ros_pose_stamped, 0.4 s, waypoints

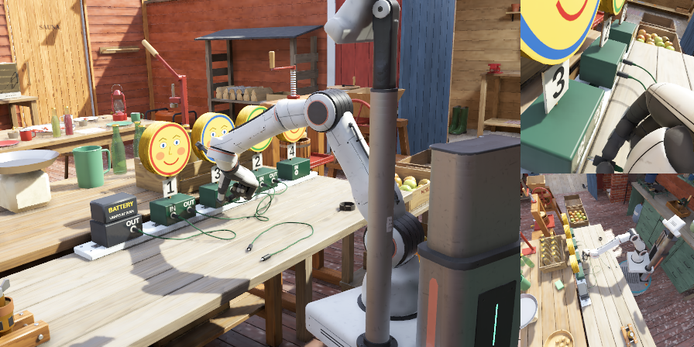R 760 108 46, 38 12 -92, 31 -95 0, 0, tips 25 51 155, 26 77 157, 9 64 89, -14 61 79, -31 59 72. Base. Camera -825 866 609, 84 -47 -26, -50 -87 -3
pose: {position: {x: 0.7602, y: 0.1079, z: 0.0456}, orientation: {x: -0.966, y: -0.155, z: -0.203, w: 0.032}}
gripper: {position: 0.0000}
thumb: {thumb_x: 0.0252, thumb_y: 0.0506, thumb_z: 0.1545}
index: {index_x: 0.0261, index_y: 0.0773, index_z: 0.1569}
middle: {middle_x: 0.0093, middle_y: 0.0642, middle_z: 0.0888}
ring: {ring_x: -0.0142, ring_y: 0.0612, ring_z: 0.0795}
little: {little_x: -0.0311, little_y: 0.0593, little_z: 0.0722}
base: {forward: 0.0000, left: 0.0000, turn_left: 0.000}

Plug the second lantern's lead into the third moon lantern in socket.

pose: {position: {x: 0.7711, y: 0.1109, z: 0.0456}, orientation: {x: -0.966, y: -0.155, z: -0.204, w: 0.032}}
thumb: {thumb_x: 0.0261, thumb_y: 0.0549, thumb_z: 0.1525}
index: {index_x: 0.0272, index_y: 0.0723, index_z: 0.1543}
middle: {middle_x: 0.0093, middle_y: 0.0641, middle_z: 0.0886}
ring: {ring_x: -0.0144, ring_y: 0.0614, ring_z: 0.0789}
little: {little_x: -0.0305, little_y: 0.0592, little_z: 0.0722}
base: {forward: 0.0000, left: 0.0003, turn_left: 0.000}
